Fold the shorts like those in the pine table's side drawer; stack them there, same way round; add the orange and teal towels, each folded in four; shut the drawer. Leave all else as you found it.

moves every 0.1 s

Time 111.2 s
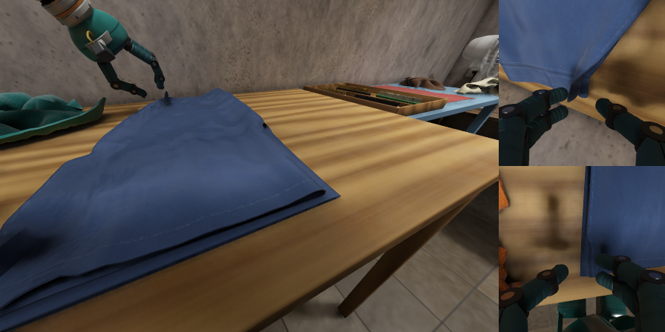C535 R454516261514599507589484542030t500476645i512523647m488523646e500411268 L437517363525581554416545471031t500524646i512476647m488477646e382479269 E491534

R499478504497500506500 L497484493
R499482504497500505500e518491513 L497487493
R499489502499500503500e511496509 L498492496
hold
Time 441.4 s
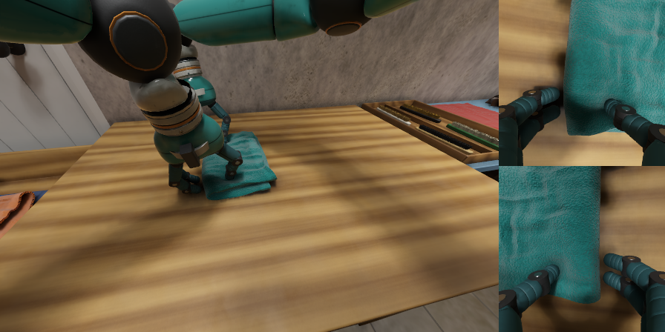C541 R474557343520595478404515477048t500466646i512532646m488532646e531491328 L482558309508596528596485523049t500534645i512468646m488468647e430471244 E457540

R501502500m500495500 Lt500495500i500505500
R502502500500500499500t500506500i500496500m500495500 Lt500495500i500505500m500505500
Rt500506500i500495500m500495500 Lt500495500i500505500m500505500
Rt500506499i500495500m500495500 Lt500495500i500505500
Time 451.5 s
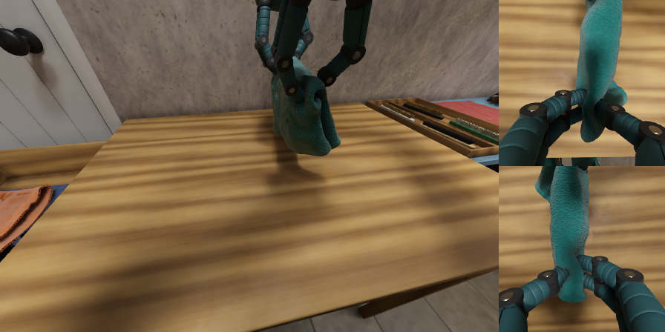C541 R513515344503597474401500487006t500478644i512501646m488502645e581468333 L517516311496597525599500513006t500521645i512499646m488498646e460446253 E457540

B503527500
B503529499
B504531499
B504533500
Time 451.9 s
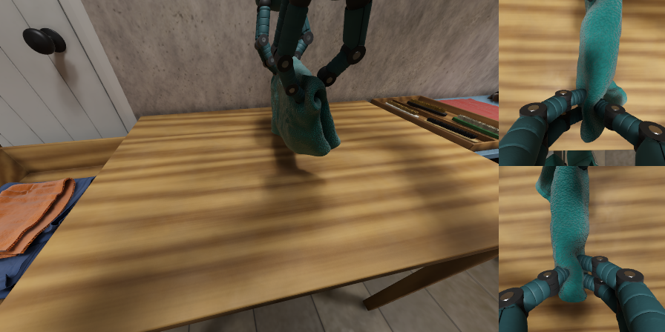C541 R513515344503597474401500487006t500478644i512501646m488502645e581468333 L517516311496597525599500513006t500521645i512499646m488498646e460446253 E457540

B504535500
B504537500
B505538499
B505539499
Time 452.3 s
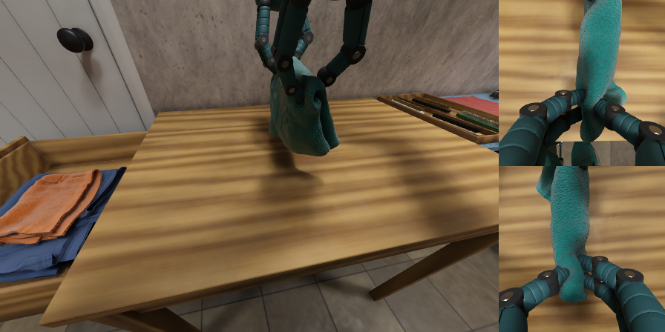C541 R513515344503597474401500487006t500478644i512501646m488502645e581468333 L517516311497597525599500513006t500521645i512499646m488498646e460446253 E457540

B505539500
B504540500
B504540500
L500499500500501501500 B505539499
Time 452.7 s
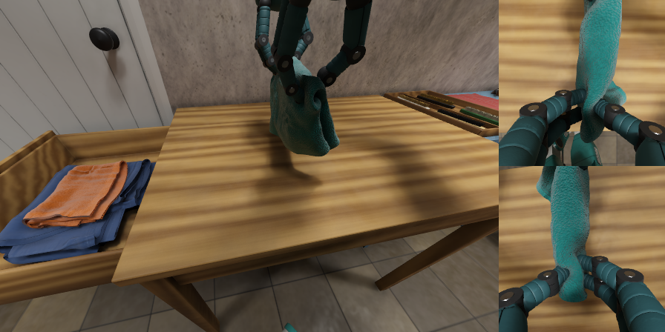C541 R513515344503597474401500487006t500478644i512501646m488502645e581468333 L517516311497597525599500513006t500521645i512499646m488498646e460446253 E457540

B505539499
B505538499
B504537500
L500500499 B504536500
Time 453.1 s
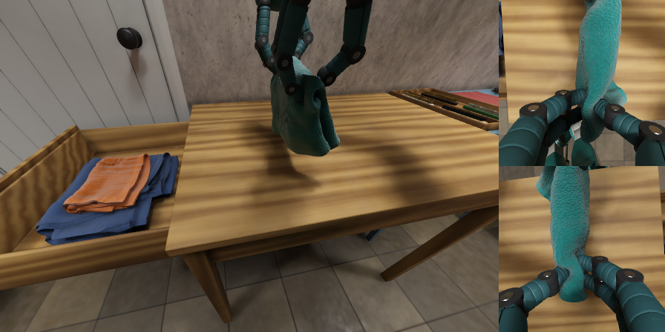C541 R513515344503597474401500487006t500478644i512501646m488502645e581468333 L517516311496597525599501512006t500521645i512499646m488498646e460445253 E457540

B504535500
B504533500
B504531500
B504529499
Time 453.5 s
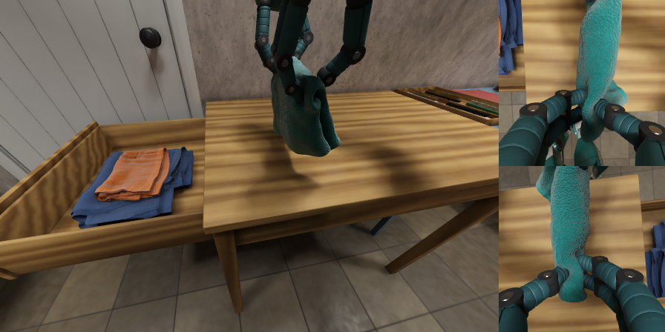C541 R513515344503597474401500487006t500478644i512501646m488502645e581468333 L517516311496597525599501513006t500521645i512499646m488498646e460445253 E457540

B503527499
B502524500
B502521500
B502518500
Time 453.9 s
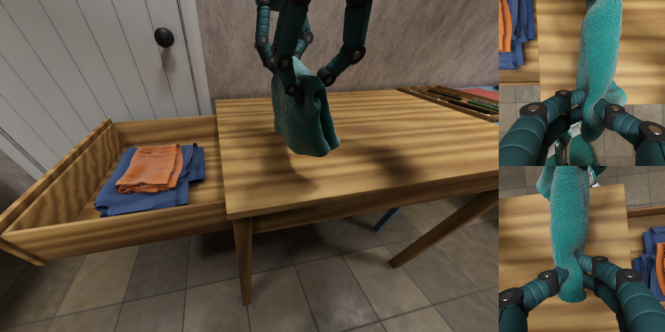C541 R513515344503597474401500487006t500478644i512501646m488502645e581468333 L517516311496597525599501513006t500521645i512499646m488498646e460445253 E457540

B502515500
B502512500
B501509500
B501506500
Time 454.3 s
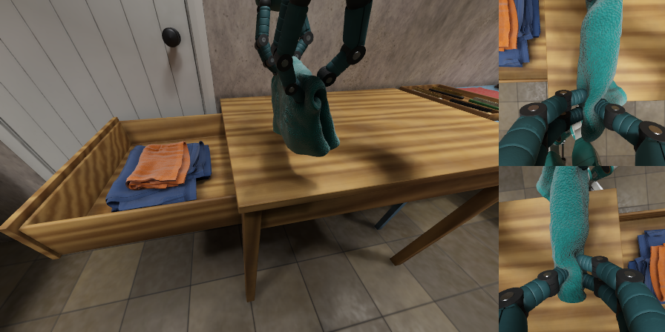C541 R513515344503597474401500487006t500478644i512501646m488502645e581468333 L517516311496597525599501513006t500521645i512499646m488498646e460445253 E457540

hold
B505503500
B514506502
B526511504
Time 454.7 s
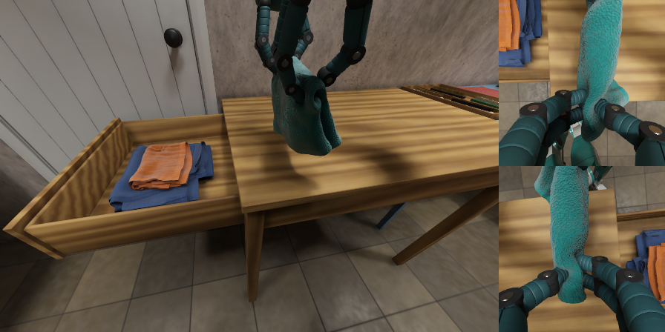C541 R513515344503597474401499487006t500478644i512501646m488502645e580468333 L517516311496597525599501512006t500521645i512499646m488498646e459446253 E457540

B537515506
B546519507
B553522508
B558524509
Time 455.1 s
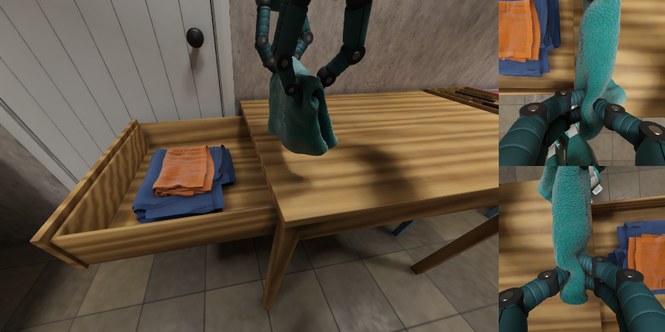C541 R513515344503597474401500487006t500478644i512501646m488502645e581468333 L517516311496597525599501513006t500521645i512499646m488498646e460445253 E457540

B560525510
B559524510
B556523509
B551521508
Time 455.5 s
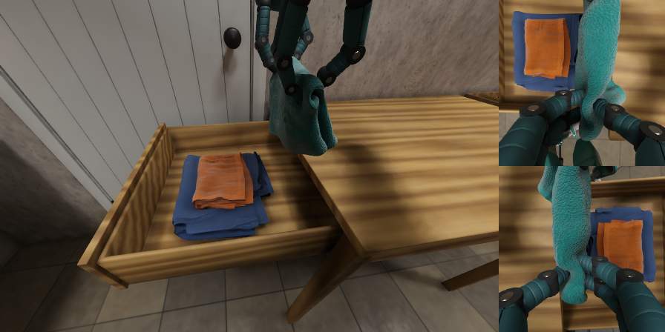C541 R513515344503597474401500487006t500478644i512501646m488502645e582468333 L517516311496597525599501512006t500521645i512499646m488498646e461445253 E457540

B543517507
B533513505
B522509504
B511505502
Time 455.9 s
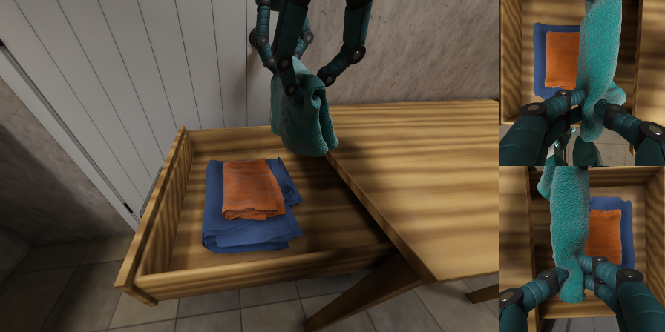C541 R513516344503596474401500487006t500478644i512501646m488502645e582468333 L517516311496597525599501512006t500521645i512499646m488498646e461445253 E457540

hold
L502500499500499500500
hold
hold
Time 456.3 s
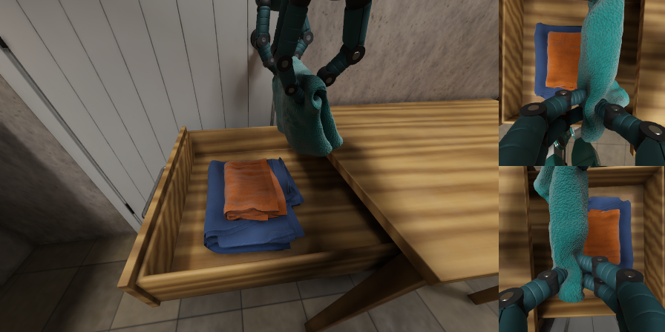C541 R513515344503597474401500487006t500478644i512501646m488502645e581468333 L517516311496597525599501513006t500521645i512499646m488498646e460446253 E457540

hold
hold
hold
hold
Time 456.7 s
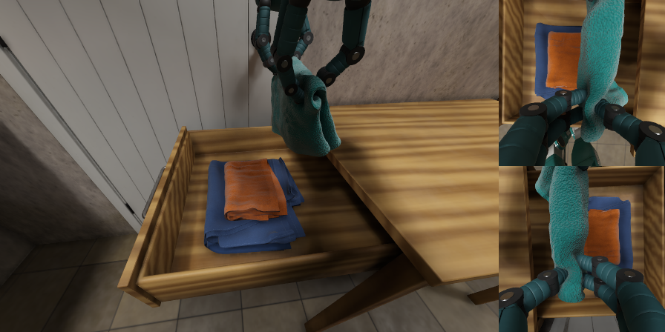C541 R513515344503597474401500487006t500478644i512501646m488502645e581468333 L517517311496597525599501513006t500521645i512499646m488498646e460446253 E457540

hold
hold
hold
hold
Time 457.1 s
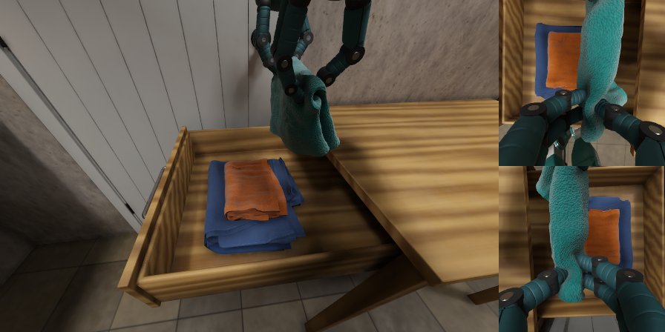C541 R513515344503597474401500487006t500478644i512501646m488502645e581468333 L517517311496597525599501513006t500521645i512499646m488498646e460446253 E457540

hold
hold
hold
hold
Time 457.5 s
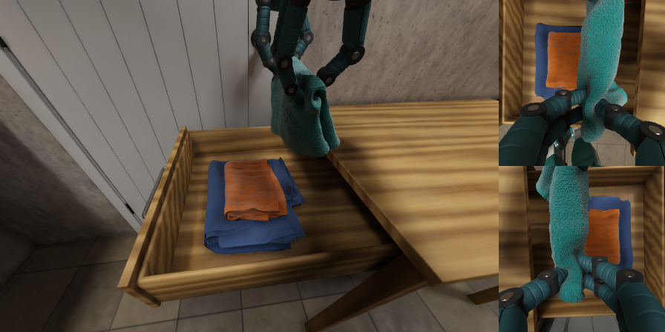C541 R513515344503597474401500487006t500478644i512501646m488502645e581468333 L517517311496597525599501513006t500521645i512499646m488498646e460446253 E457540

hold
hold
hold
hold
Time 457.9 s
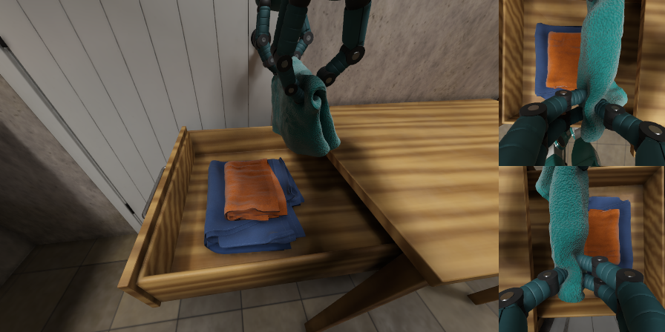C541 R513515344503597474401500487006t500478644i512501646m488502645e581468333 L517517311496597525599501513006t500521645i512499646m488498646e460446253 E457540

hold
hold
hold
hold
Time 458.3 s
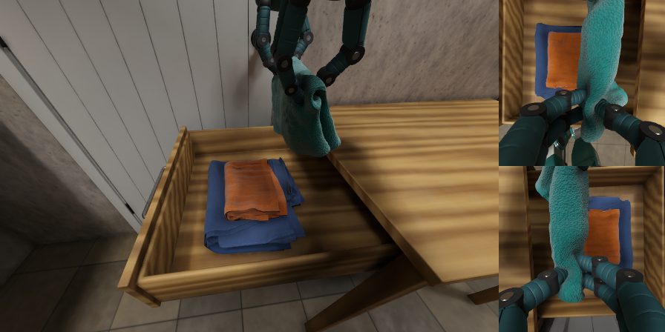C541 R513515344503597474401500487006t500478644i512501646m488502645e581468333 L517517311496597525599501513006t500521645i512499646m488498646e460446253 E457540

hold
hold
R501505501 L501505501
R502510502 L502510502
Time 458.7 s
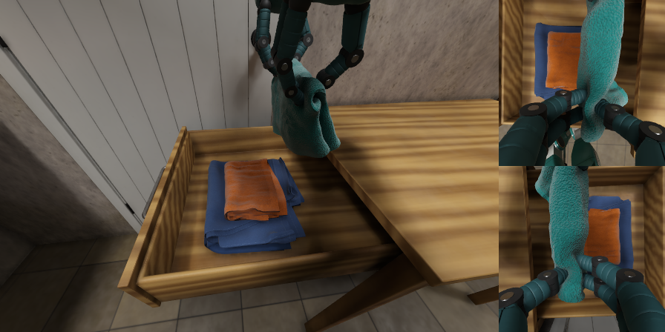C541 R513517345503597474401500487006t500478644i512501646m488502645e581468333 L517518311496597525599501513006t500521645i512499646m488498646e460446253 E457540

R503517504499500500500 L503517503
R503521505 L504521504501500500500
R503523504499499500500 L504523505
R504522504 L504522505501500500500
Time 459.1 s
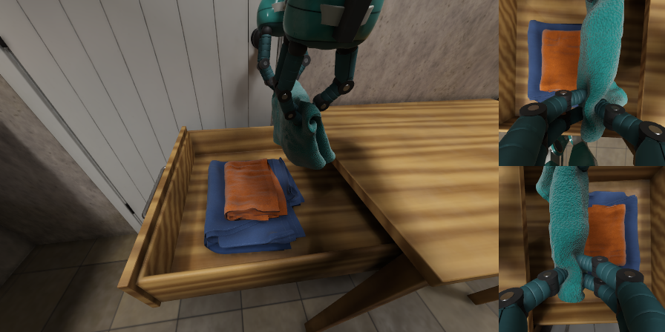C541 R515526346503596473401500486006t500478644i512501646m488502645e582471333 L519527313496597525599500513006t500521645i512499646m488498646e463451254 E457540

R504522505499500500500 L504522505501500500500
R504522505 L504522505
R503523505 L504523504501500500500
R503523504499500500500 L503523503e508511501
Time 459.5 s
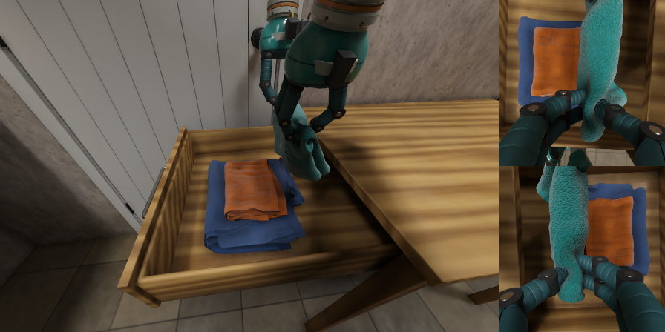C541 R516536348503596472401500487006t500478644i512501646m488502645e582475332 L521537315496596527599500513006t500521645i512499646m488498646e466458255 E457540

R502523503 L502523502
R502523503 L502522502501500500500
R501524501 L502523502
R500522501 L501522501
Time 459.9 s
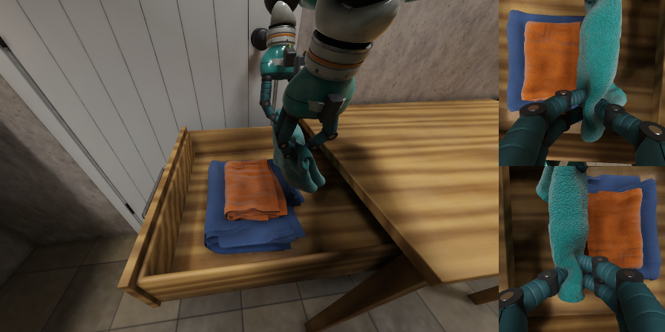C541 R517546349503596471401500487006t500478644i512501646m488502645e581480332 L522547316496596527599500513006t500521645i512499646m488498646e469464255 E457540

R501518501 L500518500
R500513500 L500513500
R500507500 L500507500
hold
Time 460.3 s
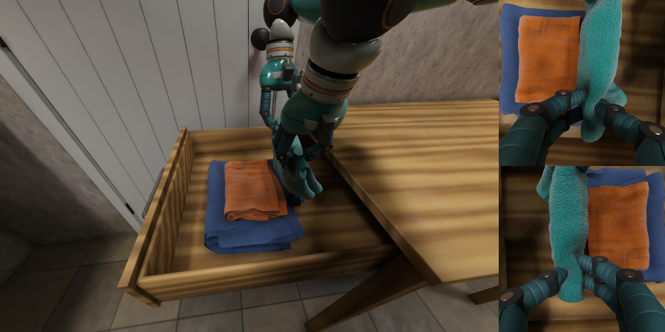C541 R517551349504596471401500487006t500478644i512501646m488502645e581483331 L521551316496596527599500513006t500521645i512499646m488498646e470468255 E457540

hold
L500500500
hold
hold
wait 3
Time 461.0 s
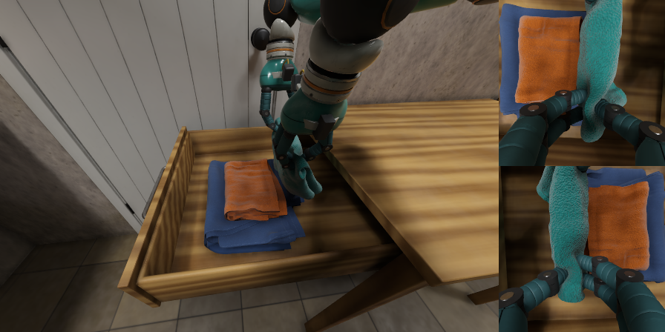C541 R517551349503596471401500487006t500478644i512501646m488502645e581483331 L521551316496596528599500513006t500521645i512499646m488498646e470468255 E457540

R499503500500499499500 L499503500500500499500
R497507499500499498500 L497506500500500498500
R494510499500500496500 L494510499500500497500
R491512499500500496500 L492513499501500496500
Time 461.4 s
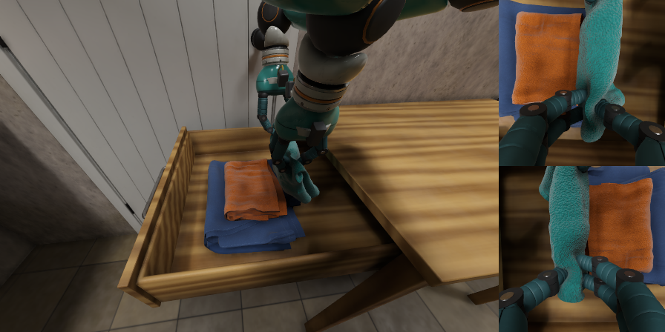C541 R515554349507596471401504486006t500478644i512501646m488502645e578485332 L520554316499596528599497513006t500521645i512499646m488498646e468470255 E457540

R490513499501500496500 L490513498501500495500
R489512498501500496500 L488512498500500495500e484504499
R488511499501500496500 L488511499500500496500
R488511499501500496500 L489511499500500496500
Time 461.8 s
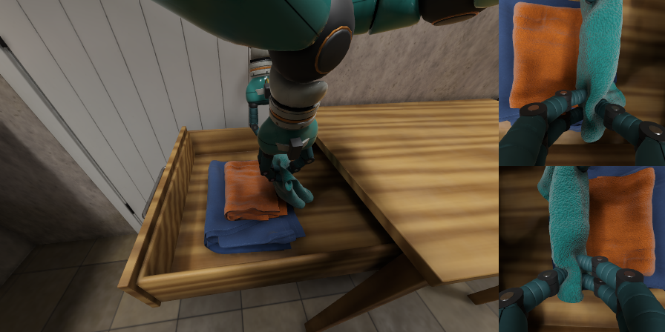C541 R511559349513595473401509486006t500478644i512501646m488502645e570488332 L515560315505596528599490513006t500521645i512499646m488498646e461472254 E457540

R488511498501500496500 L488511498501499496500
R487510498500500496500 L487511498501500496500
R487510498500500496500 L486510498500500496500
R486510498501500496500 L486509498500500496500
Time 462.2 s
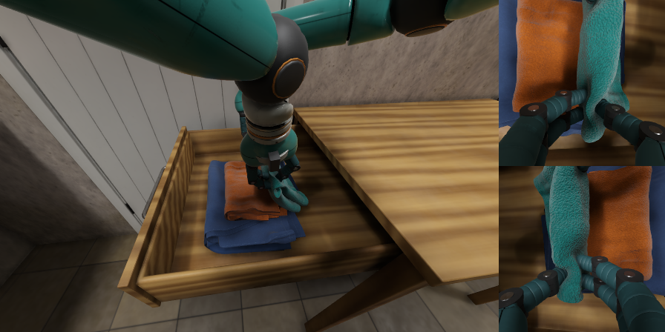C541 R505563348519594473402515486006t500478644i512500646m488502645e562492332 L510564314511595529598485514006t500522645i512499646m488498646e454475253 E457540

R486509498501500497500 L486509498500500497500
R486509498500500497500 L486509498500500497500
R486509499500500497500 L487509498501500496500
R486509499501500496500 L486509498501500496500
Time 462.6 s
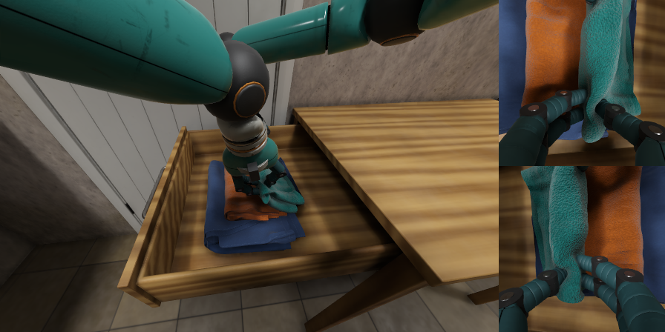C541 R499567347523594473403520486006t500478644i512500645m488502645e553495331 L504568313516594530597480513006t500522645i512499645m488498646e447478250 E457540

R486508498501500496500 L486509498500500496500
R486508498501500497500 L485508498500500497500
R486509498501500497500 L486508498500499497500
R486508498501500497500 L487508498501499497500e488504494
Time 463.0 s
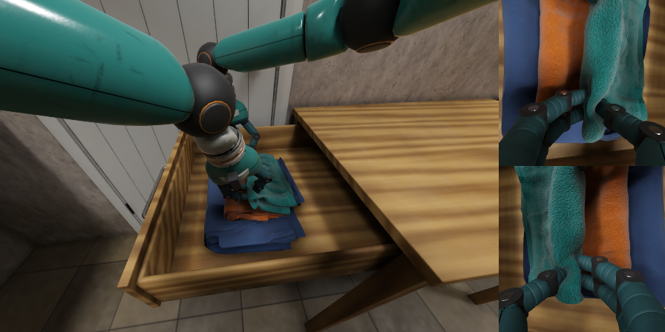C541 R493571346527593475404525487006t500478644i512500645m488501645e543497329 L498572313520593531596475514006t500522645i512499645m488498645e441481248 E457540

R489507498500500497500 L489507498501500497500e490503495
R492505499500500498500 L492505499500500497500
L495503500
R499501500
